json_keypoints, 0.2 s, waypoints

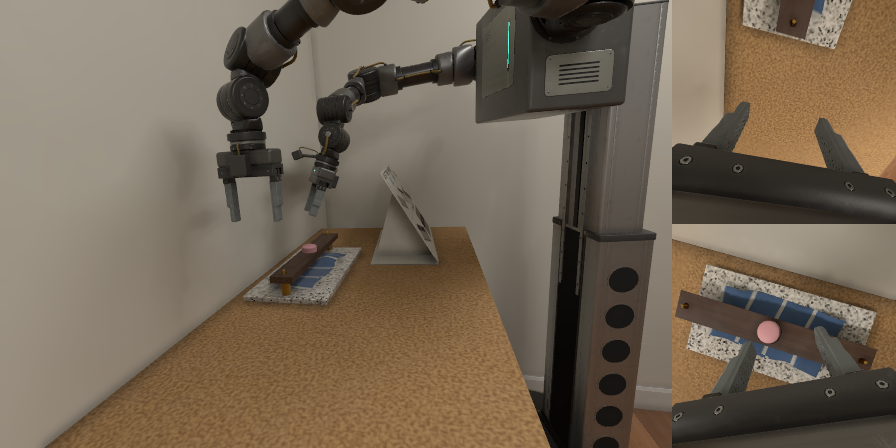R 614 -41 177, 38 13 -92, 34 -94 0, 70. L 658 282 228, 1 1 -100, -99 16 -1, 78. Base. Camera 429 906 339, 12 -97 -21, -99 -11 -8
{"right": {"points": [568.9, -57.1, 286.5, 599.3, 1.0, 176.5, 629.7, -83.4, 176.8]}, "left": {"points": [656.8, 281.5, 347.7, 609.6, 290.1, 227.4, 706.2, 274.4, 228.1]}, "base": [0.0, 0.0, 0.000]}

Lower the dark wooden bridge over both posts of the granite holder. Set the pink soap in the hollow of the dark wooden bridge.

{"right": {"points": [566.3, -69.2, 302.6, 596.7, -11.3, 192.5, 626.8, -95.8, 192.9]}, "left": {"points": [656.2, 281.3, 347.1, 608.8, 290.4, 226.8, 705.3, 274.4, 227.4]}, "base": [-0.1, 0.0, 0.000]}
